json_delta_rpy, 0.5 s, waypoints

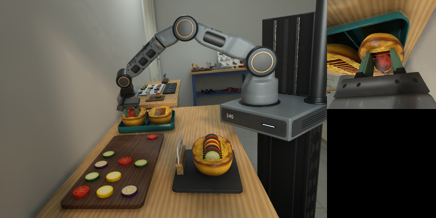R 423 -448 933, -18 -24 -95, 78 -62 1, 42. Base. Camera 902 586 1253, -52 -81 -27, -82 56 -10

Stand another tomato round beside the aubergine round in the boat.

{"arm": {"position": {"x": 0.1, "y": 0.1, "z": -4.8}, "rotation": {"roll": 13.6, "pitch": -10.6, "yaw": -1.3}, "grip": 0.61}, "base": {"forward": 0.2, "left": 0.0, "turn_left": 0.0}}
